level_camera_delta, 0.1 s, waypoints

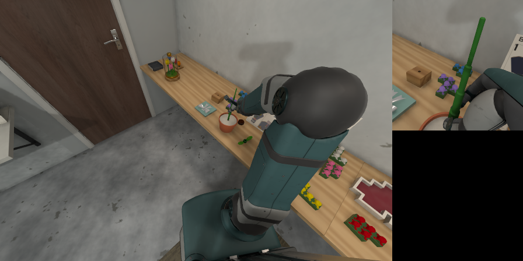R 197 542 579, -35 87 34, 65 -4 76, 3, tips 15 34 124, 16 60 125, 7 45 64. Base. Head -8 52. Camera 704, 0 78 62, 100 0 0

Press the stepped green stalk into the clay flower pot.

R500504499500500500497t501507498i501494498m500500500 B500500500
